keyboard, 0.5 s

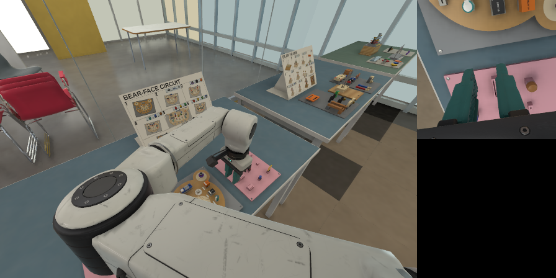R 85 493 344, 0 100 0, -63 0 77, 25. Base. Camera 583, 0 67 74, 100 0 0

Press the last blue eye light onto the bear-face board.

> d100 f16 w34
